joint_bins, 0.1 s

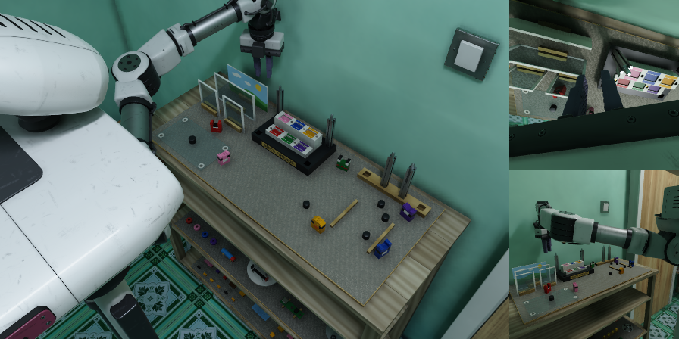R joints -58 100 82 72 -98 -100 -43, 809 219 182, 1 -2 -100, 46 -89 2, 21. Torso joints 606. Base. Camera 65 -507 946, 45 48 -75, 70 -72 -4

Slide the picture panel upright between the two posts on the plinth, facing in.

127 126 128 125 131 130 97 61 128 128 128 128
